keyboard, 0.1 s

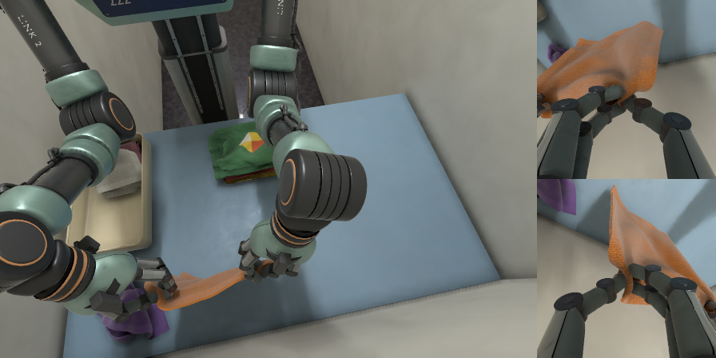R -185 468 -7, 33 93 -15, 67 -12 73, 0, tips 0 -7 142, 12 9 145, -12 10 145. L -8 456 29, -26 92 -29, 96 20 -22, 0, tips 0 4 144, 12 -12 144, -12 -7 148. Base. Camera 760, 0 92 40, 100 0 0

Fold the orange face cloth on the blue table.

-
